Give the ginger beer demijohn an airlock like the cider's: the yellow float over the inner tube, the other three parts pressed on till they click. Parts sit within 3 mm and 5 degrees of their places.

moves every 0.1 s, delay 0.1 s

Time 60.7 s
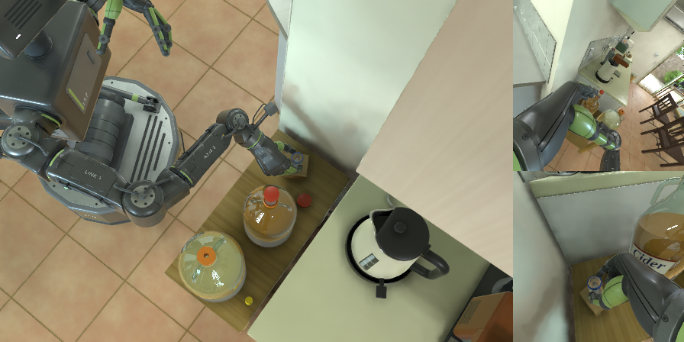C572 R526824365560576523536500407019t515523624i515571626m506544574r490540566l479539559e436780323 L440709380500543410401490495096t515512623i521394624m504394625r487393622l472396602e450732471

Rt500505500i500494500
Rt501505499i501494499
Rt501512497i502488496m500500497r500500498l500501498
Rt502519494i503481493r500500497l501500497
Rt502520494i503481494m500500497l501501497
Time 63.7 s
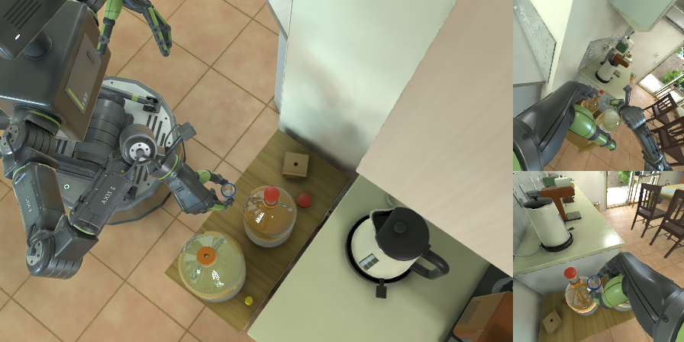C572 R482756322559578523532504405014t515526624i515566625m507545563r490543556l478542551e398755290 L440709379500544410401490495096t515512623i521394624m504394625r487393622l472396602e451732471

R478477460499501499500e472502489
R479480461499501499500e473504490
R481484463499501499500e477506492
R484490466498501499500e480507493
R486495470
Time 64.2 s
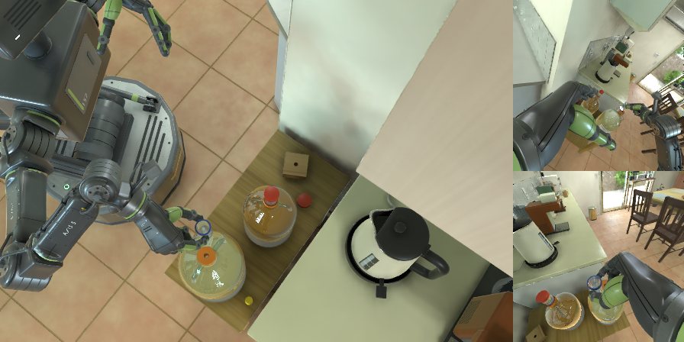C572 R471746300561577521531502405014t515526624i515566625m507545563r490543556l478542551e384757284 L440709379500544410401491495096t515512623i521394624m504394625r487393622l472396602e450733471

R487498473499501500500
R489499477499501500500
R492500482499501499500
R495500490
hold
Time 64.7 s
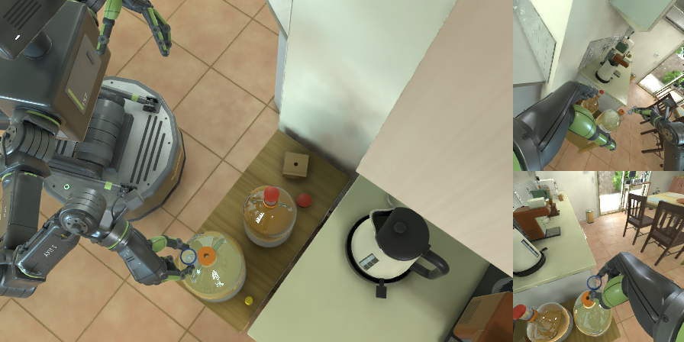C572 R465746288561577519530500404014t515526624i515566625m507545563r490543556l478542551e376761282 L440709379500544410401491495096t515512623i521394624m504394625r487393622l472396602e450733471

hold
hold
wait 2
R501499502
hold
R501499502
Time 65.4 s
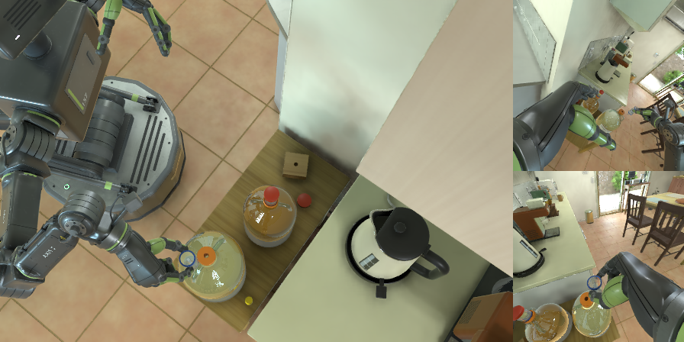C572 R465746287562576519529500404014t515526624i515566625m507545563r490543556l478542551e375761281 L440709380500544410401491495096t515512623i521394624m504394625r487393622l472396602e450733471

hold
hold
R508500507
R516502513
R516504513
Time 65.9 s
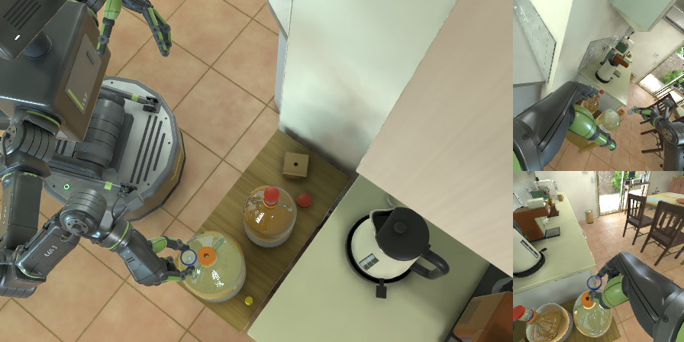C572 R465746287562576519529500404014t515526624i515566625m507545563r490543556l478542551e377761282 L440709379500544410401491495096t515512623i521394624m504394625r487393622l472396602e450733471

R512505509
R506503505
hold
hold
hold
hold
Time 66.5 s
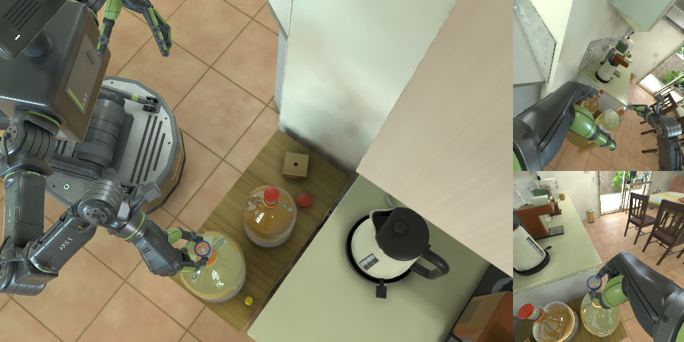C572 R471748292562576519529500404014t515526624i515566625m507545563r490543556l478542551e380760283 L440709379500544410401491495096t515512623i521394624m504394625r487393622l472396602e450733471

R500499500
R499500500
R499502500
R500504501
R500505501
R500504501
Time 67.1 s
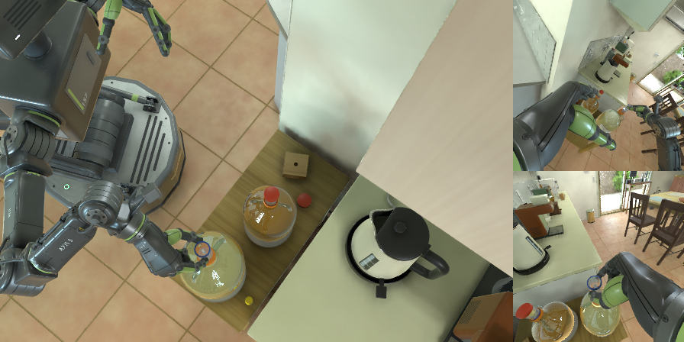C572 R471750292562576519529500404014t515526624i515566625m507545563r490543556l478542551e380761282 L440709379500544410401491495096t515512623i521394624m504394625r487393622l472396602e450733471

R500504500
R500505501
R500505501
R500504501
R500504501
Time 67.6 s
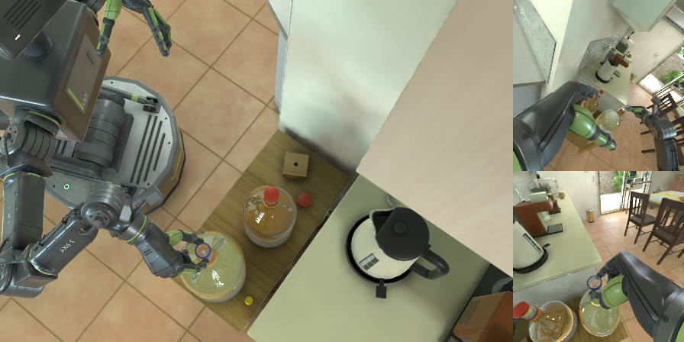C572 R471753292562576519529500404014t515526624i515566625m507545563r490543556l478542551e379762282 L440709380500544410401491495096t515512623i521394624m504394625r487393622l472396602e450733471

R500505501
R499505501
R499504501
R500504501
R500499501
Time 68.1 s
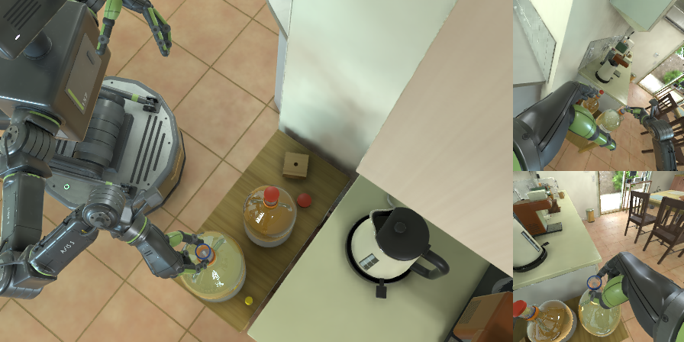C572 R471755292562576519529500404014t515526624i515566625m507545563r490543556l478542551e377764281 L440709380500544410401491495096t515512623i521394624m504394625r487393622l472396602e450733471

hold
hold
Rt500520494
hold
hold
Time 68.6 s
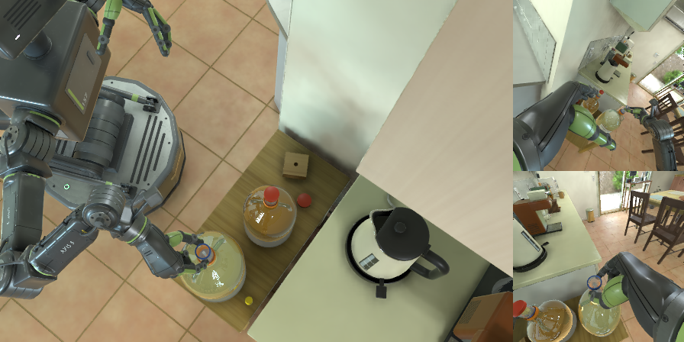C572 R471755292562576519529500404014t515526624i515566625m507545563r490543556l478542551e377764281 L440709380500544410401491495096t515512623i521394624m504394625r487393622l472396602e450733471

Rt500518495i503482494
Rt500508498i501492498
Rt500499500i500501500
Rt500497500i500503500
Rt500496500i500504500
Rt500492500i500508500m500499504r500498502l500499501
Rt500495500m500499506r500499504l500500503
Ri500504500m500500506l500499504
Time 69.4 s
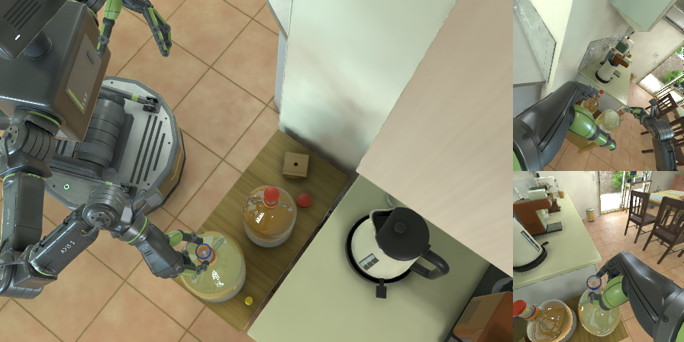C572 R471755292562577519529500404022t515521624i515572626m507544564r490542557l478542551e377764281 L440709379500544410401491495096t515512623i521394624m504394625r487393622l472396602e450733471

Rm500500506r500499506
Rm500500505r500499505l501497504
Rr500499505l501498503
Rm499500502r500500502l501499503
Rr500500501
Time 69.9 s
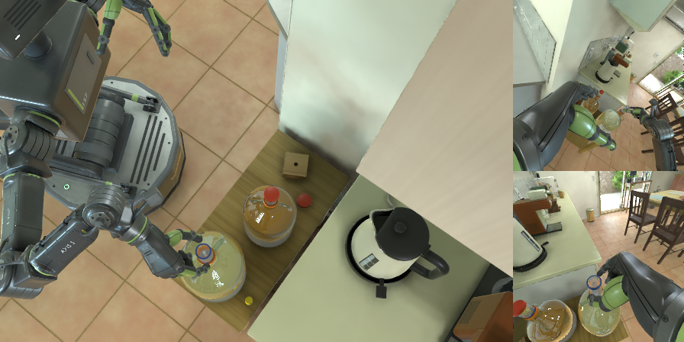C572 R471755292562576519529500404027t515518624i515576626m507544573r490540565l479539558e377764281 L440709380500544410401491495096t515512623i521394624m504394625r487393622l472396602e450733471

Rm500500501r500500501
Rl500500501
R501498501
R501491501499500503500
R501481501497500508500
R502478502496500512500
R503482503495500516500
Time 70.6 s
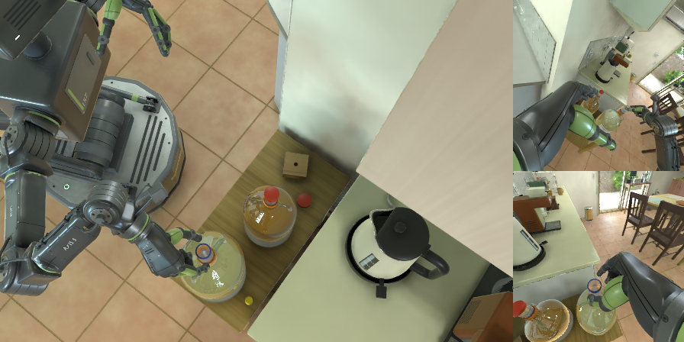C572 R471751291555582517529500404027t515518624i515576626m506544574r490540566l479539559e381761283 L440709379500544410401491495096t515512623i521394624m504394625r487393622l472396602e450733471

R504489502495500517500
R504495502495500516500
R503498502495500514500e513484512
R502498502496500511500e506484510
R501498501498500506500
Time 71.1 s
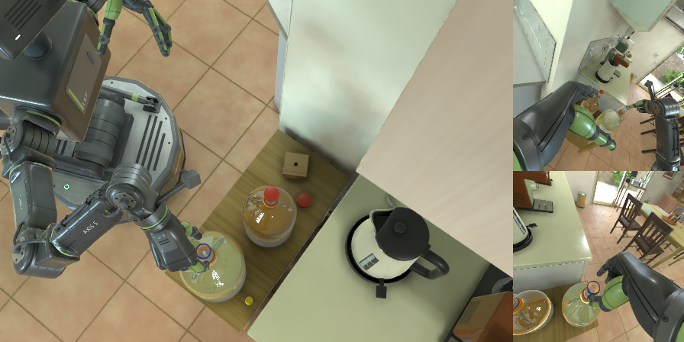C572 R472747292529595509530500405027t515518624i515576626m506544574r490540566l479539560e393749290 L440709379500544410401490495096t515512623i521394624m504394625r487393622l472396602e450733471

hold
hold
Rt500502500i500497500
Rt500512500i500487500
hold
Rt500510500i500493500
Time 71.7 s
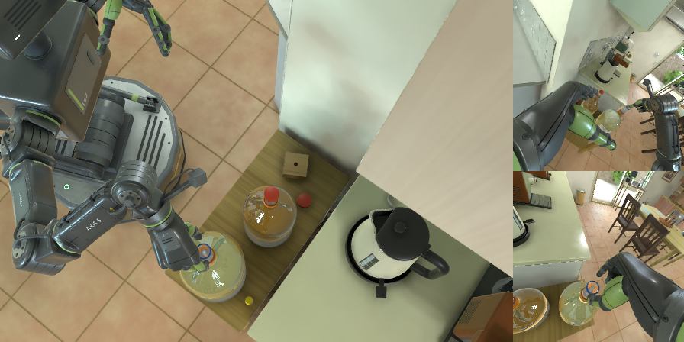C572 R472747292526596508530500405021t515521624i515572626m507544574r490540566l479539560e394747292 L440709379500544410401491495096t515512623i521394624m504394625r487393622l472396602e450733471

Rt500504500i500496500
Rt500500499i500496499
Rt500505499i501491498m500500499r500500499l500500499
Rt500501500i500500499m499500500r500501500l500501500
Ri500502501r500501500
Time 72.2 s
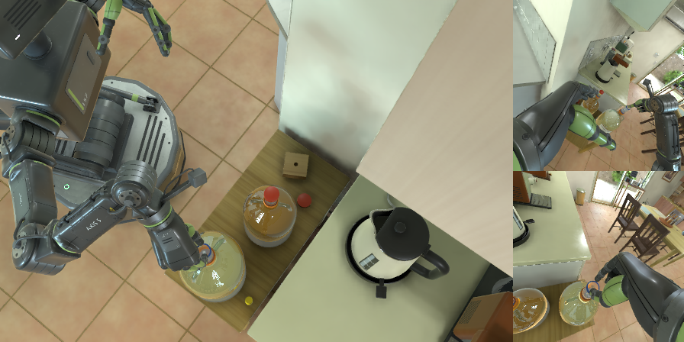C572 R472747292526596508530500405006t515531624i516560625m507544574r490540566l479539559e394747292 L440709379500544410401490495096t515512623i521394624m504394625r487393622l472396602e450733471

Ri499504501m500500501r500500501l500500501
hold
Rr500499500
R500501501
R500503501
R500504501
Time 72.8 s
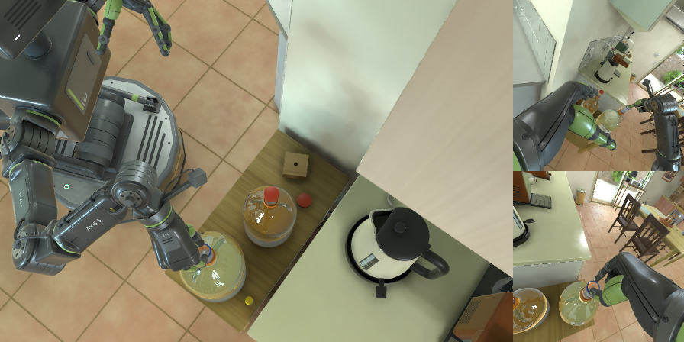C572 R472748292526596508530500405006t515531624i515562625m506544575r490540566l478539560e394747292 L440709380500544410401490495096t515512623i521394624m504394625r487393622l472396602e450733471

R499505501
R500505501
R500505501
R500504501
R501506501
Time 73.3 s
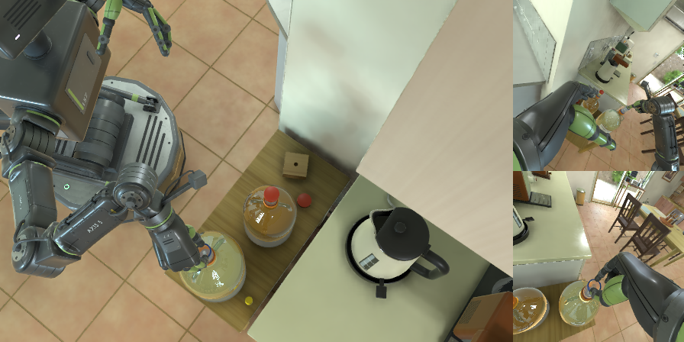C572 R472750292527596508530500405006t515531624i515562625m506544575r490540566l478539560e393749291 L440709380500544410401491495096t515512623i521394624m504394625r487393622l472396602e450732471

R501509501i500501500
R501511500
R502512500
R502515500t500501500i500499500
R503517500t500505499i501495499m500500498r500501498l501500498
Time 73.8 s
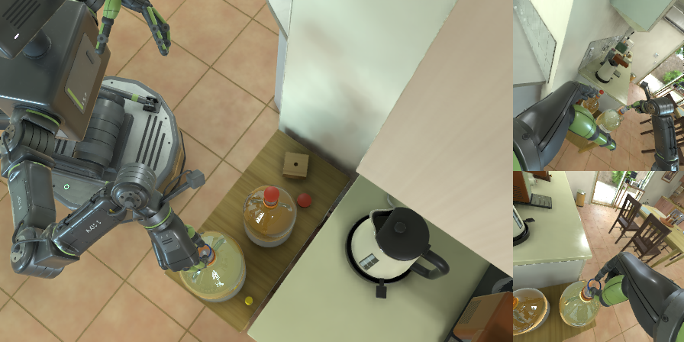C572 R472751292528596508530499405006t516532624i516562625m506544575r490540566l478539560e393750290 L439709380500543410401491495096t515512623i521394624m504394625r487393622l472396602e450732471

R503519500t500509497i501490497m500500497r500500497
R504522500t500513496i501487496m500500497r500500497l501501497
R504524500t500513496i501485495m500500497r500500497
R502501499500500501500t500517495i502481494m500500497r500500497l501500497
Rt501517495m500500497r500500497l500500498
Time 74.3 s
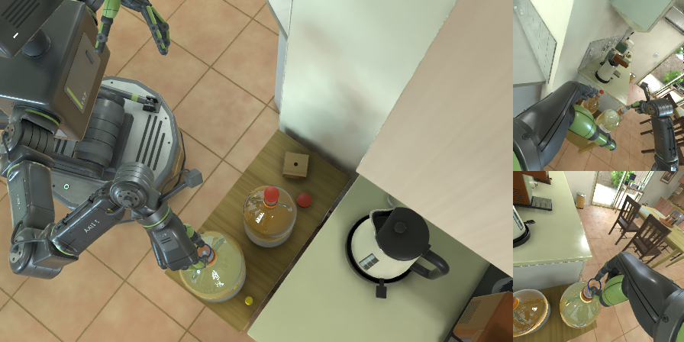C572 R472751292530595507530498405005t516533623i516563625m506544571r490540562l479540557e392750289 L439709380500543410401491495096t515512623i521394624m504394625r487393622l472396602e451733471

Ri503482494m500500497r500500497l500500498
Rm500500497r500500497l500500498
hold
Rm500500497r500501498l500501498
R501501500i503484494l500500499
R500495501500500500500t501512496i502489496m500500501r500500501l500500501
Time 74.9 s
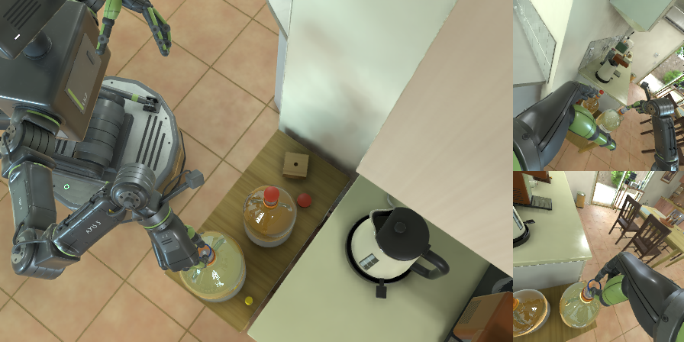C572 R472751292529595507530498405005t515532624i516561625m507544566r490540558l479540553e393750290 L440709380500544410401491495096t515512623i521394624m504394625r487393622l472396602e450732471

R500490501t500503499i500498499m500499505r500500504
R500485501t499498500i499503500r499502506l500499505
R499486501t499494501m500498505r500500507
Rm500499504l500500503
Rm500500502l501500502
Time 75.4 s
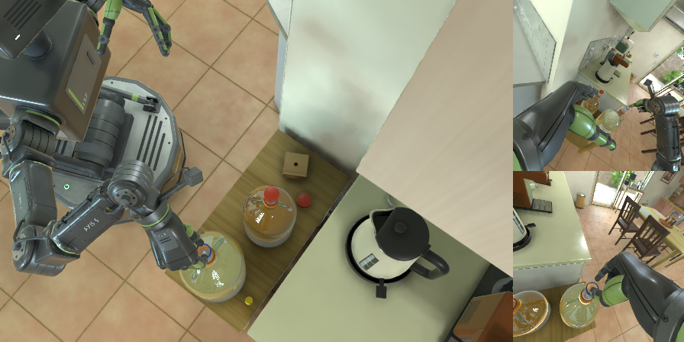C572 R472746292529595507530498405006t515531624i515563625m507542571r490541565l478539557e394748291 L440709380500544410401491495096t515512623i521394624m504394625r487393622l472396602e450732471

R500499501m499501502
Rl500500502
R500499500500499500500t501492500i500508500l500500501
R499500495500496500500m500501501
R499502488500492499500t500494500
R498503483500490499500
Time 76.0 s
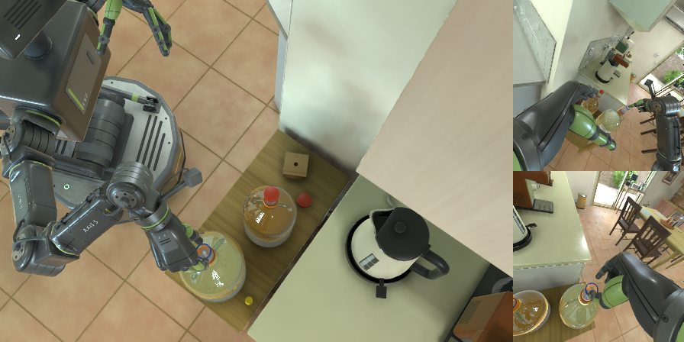C572 R472746291529595508531498405014t515526624i515568625m506543574r490540566l479539560e393748291 L440709380500544410401490495096t515512623i521394624m504394625r487393622l472396602e450733471

R498504481500488499500
R499505482500487499500
R499507482500487499500
R500509483499488498500
R500512484499488498500
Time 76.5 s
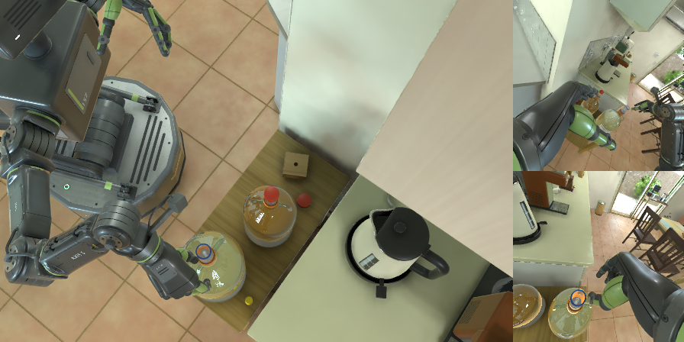C572 R471749281528595515553498415020t515522624i515572625m506544574r490540566l479539560e387754286 L440709379500544410401491495096t515512623i521394624m504394625r487393622l472396602e450733471

R500515484499486498500
R501518483499484498500e485513493
R502521483499483498500
R503524485499483497500
R504527487498483496500
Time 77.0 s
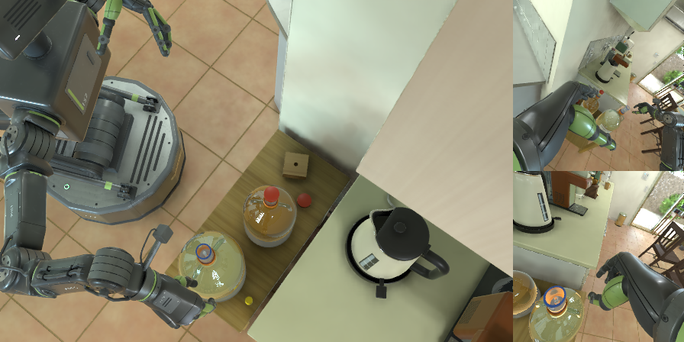C572 R472758272527594520572495431020t515522624i515572625m506544574r490540566l479539560e381761282 L440709379500544410401491495096t515512623i521394624m504394625r487393622l472396602e450733471

R503529487498482496500
R503531489498482496500
R504533490497483495500
R505535492496484495500
R505536493496484494500
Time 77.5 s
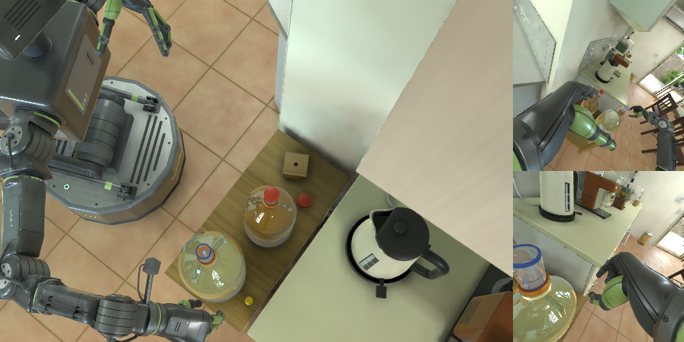C572 R474776264525593526591486462020t515522624i515572625m506544574r490540566l479539560e376770280 L440709379500544410401491495096t515512623i521394624m504394625r487393622l472396602e450733471

R505537495496483493500
R505539497496484492500
R505541500495485492500
R506542502494486491500e497512499
R508543505493487490500e499512500
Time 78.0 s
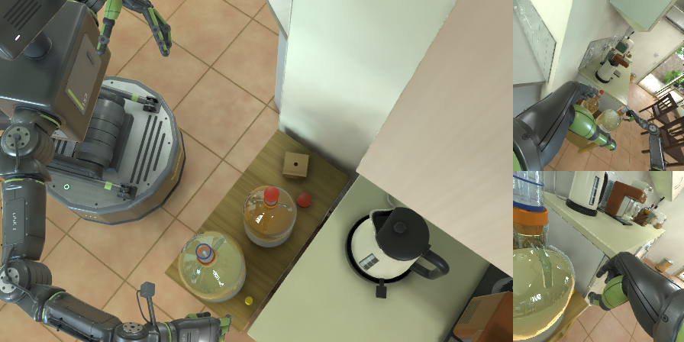C572 R478797262530592527596472492020t515522624i515572625m506544574r490540566l479539560e374778279 L440709379500544410401491495096t515512623i521394624m504394625r487393622l472396602e450733471

R510543508493488489500e504514500
R513541511493489490500
R514536513493491491500
R514530514494493492500
R513525514495494493500
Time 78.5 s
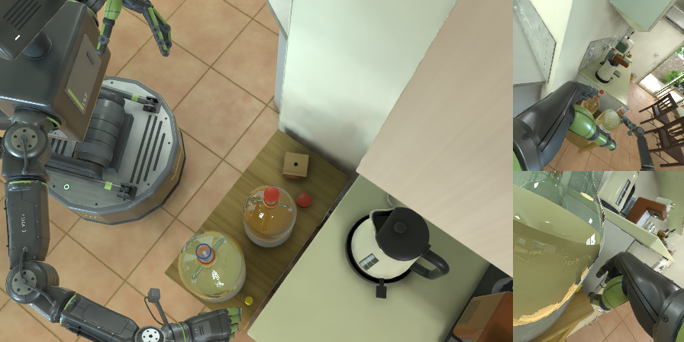C572 R484820266541588523588455516020t515522624i515572625m506544574r490540566l479539560e376786280 L440709379500544410401491495096t515512623i521394624m504394625r487393622l472396602e451733471

R510519512495495495500
R507514510496497496500
R504506506
hold
hold
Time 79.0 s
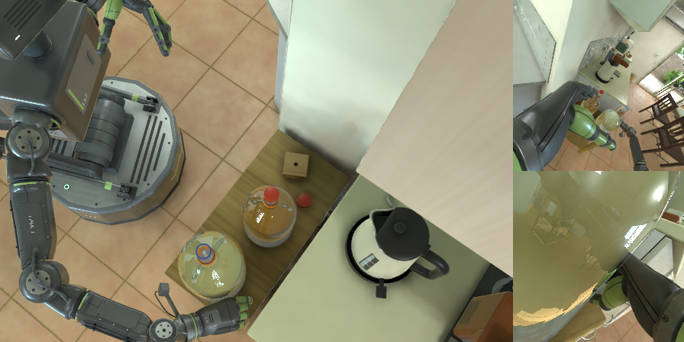C572 R489830271547586520582449526020t515522624i515572625m506544574r490540566l479539560e380792281 L440709379500544410401490495096t515512623i521394624m504394625r487393622l472396602e451733471

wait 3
R499498500
hold
hold
R505506503e505510503
R510514505e512517505
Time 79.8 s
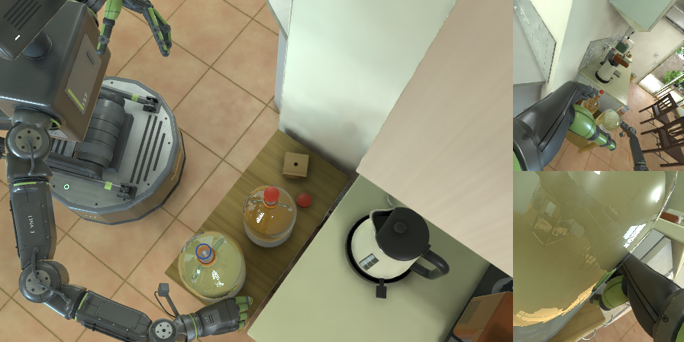C572 R489830271547586520582449526020t515522624i515572625m506544574r490540566l479539560e379792281 L440709379500544410401491495096t515512623i521394624m504394625r487393622l472396602e451733471

R510517506500499500500e512517506
R508512504e508513506
R504506502
hold
hold
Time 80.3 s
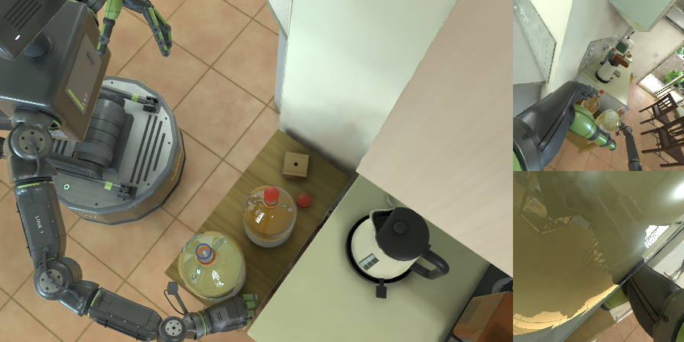C572 R494836273547586521582449526020t515522624i515572625m506544574r490540566l479539560e384799284 L440709379500544410401490495096t515512623i521394624m504394625r487393622l472396602e450732471

Rt500505500i500496500
hold
Rt500505500i500496500
Rt500504500i500496500
Rt500504500i500496500
Rt500504500i500496500
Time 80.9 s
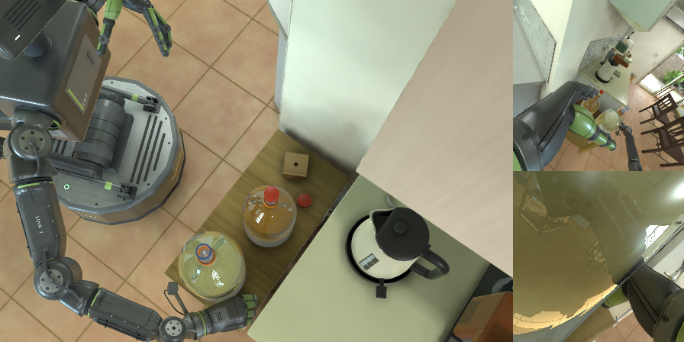C572 R494837273547586520582449526012t515528624i515567625m506544574r490540566l479539560e384799284 L440709379500544410401490495096t515512623i521394624m504394625r487393622l472396602e451733471

Rt500504500i500496500
Rt500504500i500496500
Rt500502499i500498499
Rt501506498i501493498m500500498r500500498l500500499
Rt501511496i501489496m500500497r500500497l501500497
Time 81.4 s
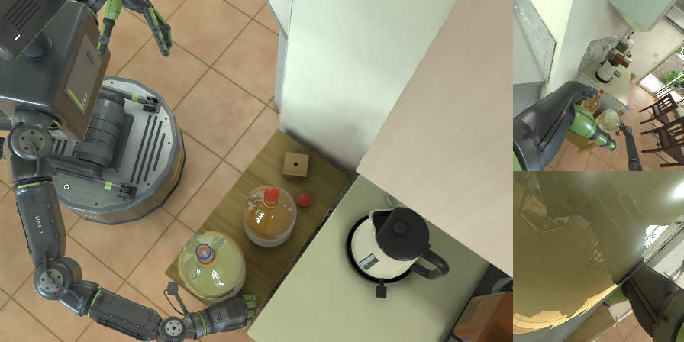C572 R494837273547586520582449526008t515531625i515564626m506544574r490540566l479539560e384799284 L440709379500544410401490495096t515512623i521394624m504394625r487393622l472396602e451733471

Rt501512497i501489497m500500497
Rt501512497m500500497r500500497l501501497
Rm500500497r500500497
Rm500500497l500500498
Ri502489497m500500497r499500497l500500498
hold
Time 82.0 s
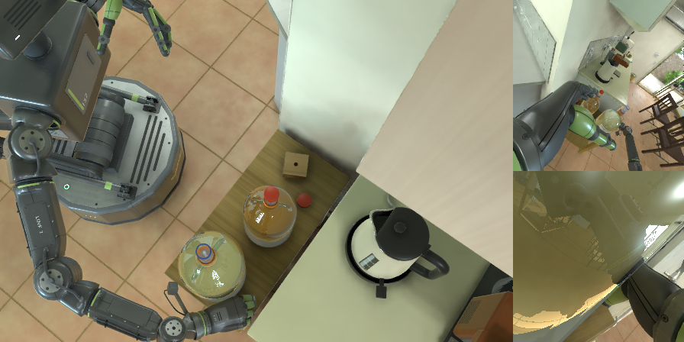C572 R494837273547586520582449526006t515532624i515562625m506544569r491540561l479540555e384799284 L440709379500544410401490495096t515512623i521394624m504394625r487393622l472396602e451733471

R500497501m500500497r500500497l500501498
R499490501
R498482499501500500500m500500497r500501498l500501498
R495479496501500501500
R490480493501499502500
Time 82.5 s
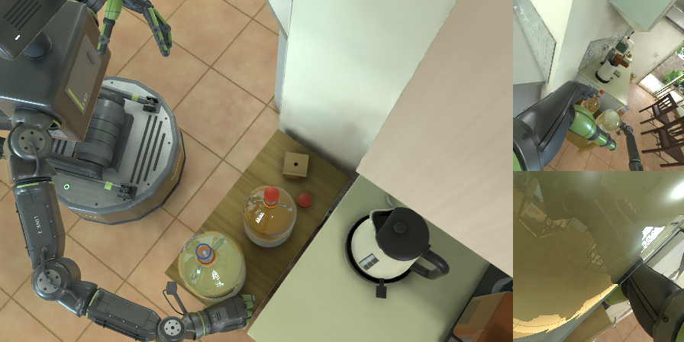C572 R493834273547586521582449526006t515532624i516562625m506544565r490540558l479541553e384797283 L440709379500544410401490495096t515512623i521394624m504394625r487393622l472396602e451733471

R485481489501499503500m500501498r500501499l500501499
R482481485501499503500
R482477486501499503500
R483472487502499503500t501512496r499502499
R484467489502499504500
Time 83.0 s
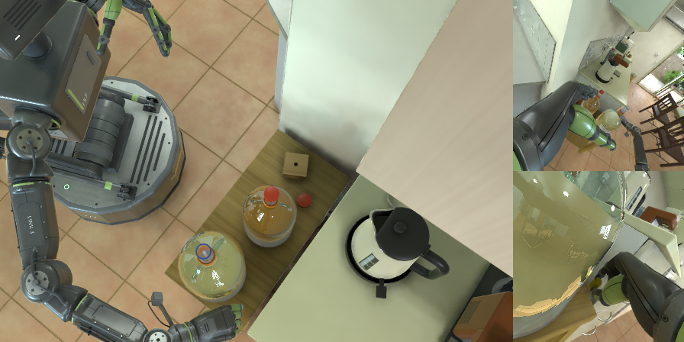C572 R486824267543587523584452526006t515532624i516562625m506545562r490541556l478542551e380792281 L440709379500544410401490495096t515512623i521394624m504394625r487393622l472396602e451733471

R485462490501500506500
R487455493501500506500
R489451496500501506500
R492448501500502505500e502479499
R494446505499503504500
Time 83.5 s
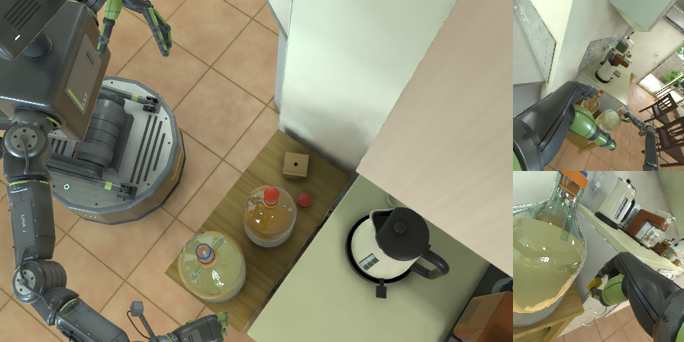C572 R477801261534591525588460525006t515533624i516562625m506545562r490543556l478542551e380783280 L440709379500544410401491495096t515512623i521394624m504394625r487393622l472396602e451733471

R495446508498505504500
R496447512498506503500
R496448515498507501500
R496448518498507500500
R497449521497508500500
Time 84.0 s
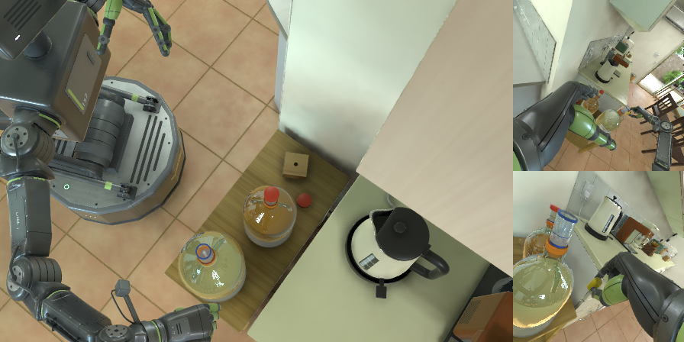C572 R474773266531593520592466517006t515533624i516562625m506545562r490543556l478542551e381773280 L440709380500544410401490495096t515512623i521394624m504394625r487393622l472396602e451733471

R497452524497509500500e501480502
R497457527497509500500e500483503
R497464530497508500500
R498474530498508500500
R498483529499507500500
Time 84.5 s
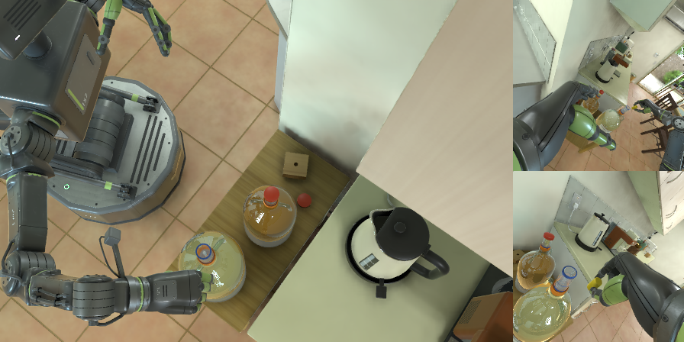C572 R472749278533594509594466504006t515533624i516562625m506545562r490543556l478542551e382764282 L440709380500544410401491495096t515512623i521394624m504394625r487393622l472396602e450733471

R499490526499505500500
R500495521499503501500
R500498512
hold
R500499501
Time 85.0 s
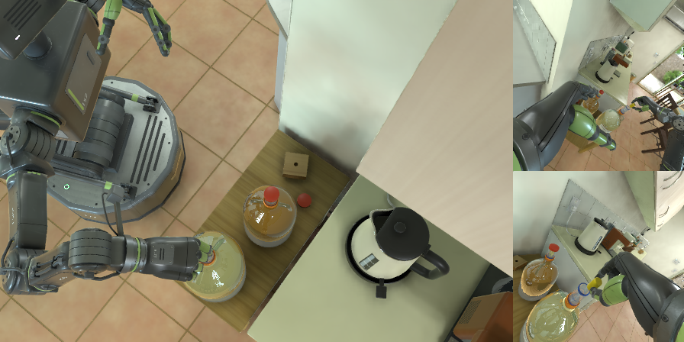C572 R471744290533594504594467496006t515533624i516562625m506545562r490543556l478542551e383762283 L440709380500544410401491495096t515512623i521394624m504394625r487393622l472396602e450733471

hold
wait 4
R500499502499501500500
hold
R500499501
hold
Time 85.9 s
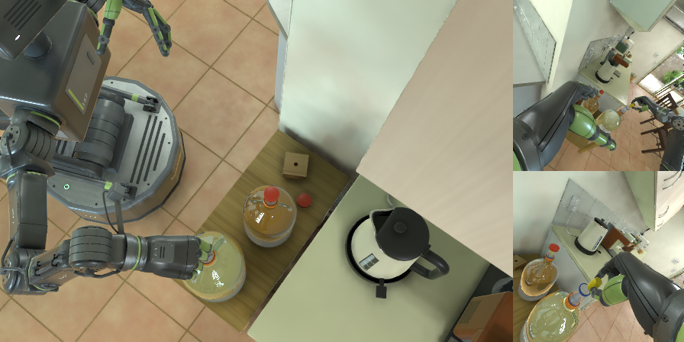C572 R472744290533594504594467496006t515533624i516562625m506545562r490543556l478542551e383762283 L440709380500544410401491495096t515512623i521394624m504394625r487393622l472396602e450733471

R501499502
R501500505500500502500
R502501506500500503500
R502503505500500503500
R501504504
R500502502
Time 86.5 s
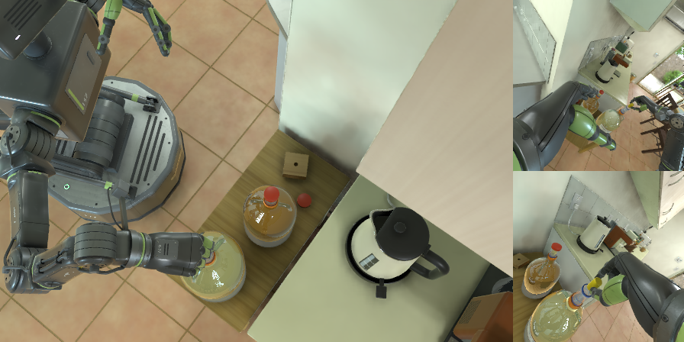C572 R472745292530595504595470496006t515533624i516562625m506545562r490543556l478542551e384762283 L440709380500544410401491495096t515512623i521394624m504394625r487393622l472396602e450733471

hold
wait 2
R500500501
R500501501
R499502501
R499504501
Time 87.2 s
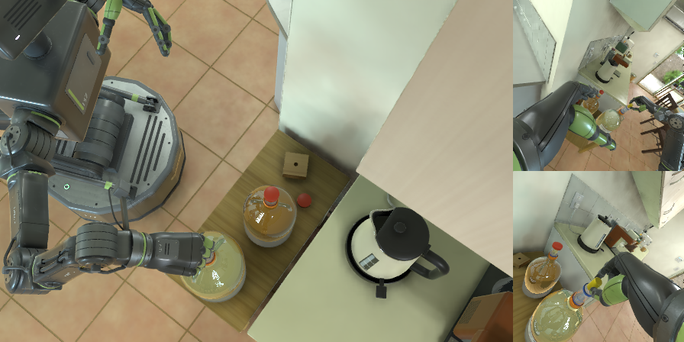C572 R472746292529595504596471496006t515533624i516562625m506545562r490543556l478542551e384762283 L440709380500544410401491495096t515512623i521394624m504394625r487393622l472396602e450733471

R500505501
R500505501
R500504501
R500504501
R500499501
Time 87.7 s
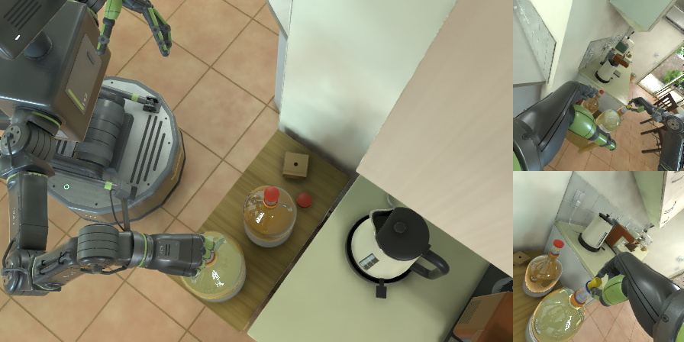C572 R472749292530595504595471496006t515533624i516562625m506545562r490543556l478542551e383764282 L440709380500544410401491495096t515512623i521394624m504394625r487393622l472396602e450733471

hold
Rt501510497
hold
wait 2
Rt501507498i501492497
Rt500502500i500498500
